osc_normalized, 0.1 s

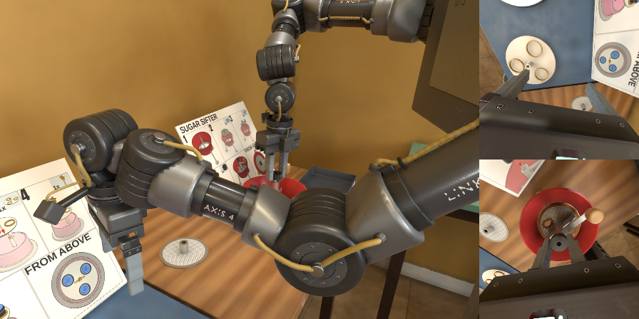R 409 -240 170, 0 0 -100, -75 -66 0, 31. L 633 171 177, 0 0 -100, 73 -68 0, 110. Base. Camera 391 555 528, 13 -92 -38, -99 -15 2

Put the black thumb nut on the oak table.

[-0.003, 0.003, 0.003, 0.002, 0.001, 0.271, 0.98, 0.000, 0.000, 0.000, 0.000, 0.000, 0.000, -1.00, 0.000, 0.000, 0.000]
